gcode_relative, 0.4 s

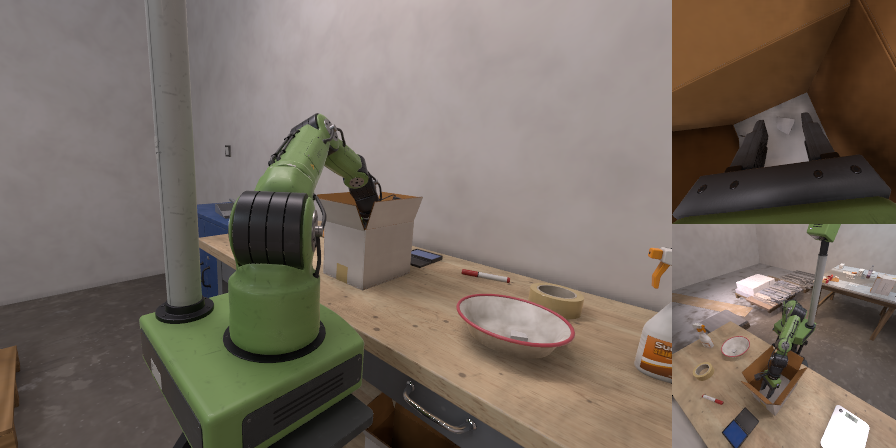R 564 232 70, 44 -10 -89, -24 -97 -1, 48. Camera -222 -387 361, 66 72 -21, 74 -67 4

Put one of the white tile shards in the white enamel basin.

G91 G1 X1.2 Y-0.6 Z-11.9 A-0.2 B0.2 C0.0 S48.0
